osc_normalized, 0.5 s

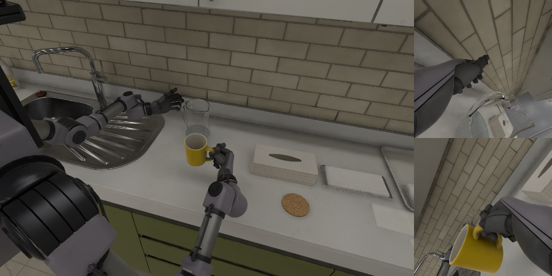R 523 -194 186, 16 98 8, 99 -16 -5, 0, tips 33 82 80, 20 28 89, 5 26 82, -12 41 58, -27 36 55. L 725 107 150, 9 -99 13, -100 -9 -2, 0, tips 64 -96 80, 24 -80 105, 5 -84 111, -14 -78 105, -33 -68 91. Base. Camera -3 -522 749, 65 41 -64, 56 -83 3

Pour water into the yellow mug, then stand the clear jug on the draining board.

[0.062, 0.064, 0.086, -0.071, 0.105, 0.021, 1.00, 0.000, 0.000, 0.000, 0.000, 0.000, 0.000, 0.000, 0.000, 0.000, 0.000, 0.000, 0.000, 0.000, 0.000, 0.000, 0.066, -0.126, 0.034, 0.021, -0.006, -0.019, 1.00, 0.000, 0.000, 0.000, 0.000, 0.000, 0.000, 0.000, 0.000, 0.000, 0.000, 0.000, 0.000, 0.000, 0.000, 0.000, 0.000, 0.000, 0.000]
